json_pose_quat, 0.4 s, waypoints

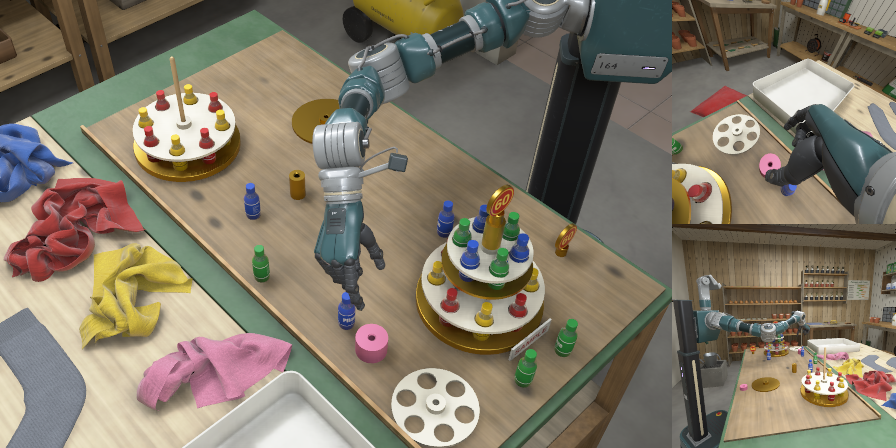R 652 -444 187, 12 41 -91, 96 -29 0, 49, tips 15 3 125, 15 90 125, 6 43 74, -10 40 66, -21 39 59. Base. Camera 1447 -408 1193, -67 -8 -74, -11 99 0
{"arm": {"position": [0.652, -0.444, 0.187], "rotation": [0.130, -0.784, -0.581, -0.174], "gripper": 0.049, "thumb": [0.015, 0.003, 0.125], "index": [0.015, 0.090, 0.125], "middle": [0.006, 0.043, 0.074], "ring": [-0.010, 0.040, 0.066], "little": [-0.021, 0.039, 0.059]}, "base": [0.000, 0.000, 0.000]}

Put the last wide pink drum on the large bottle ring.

{"arm": {"position": [0.657, -0.437, 0.067], "rotation": [0.132, -0.782, -0.585, -0.173], "index": [0.015, 0.091, 0.126], "middle": [0.006, 0.044, 0.074], "little": [-0.021, 0.040, 0.059]}}
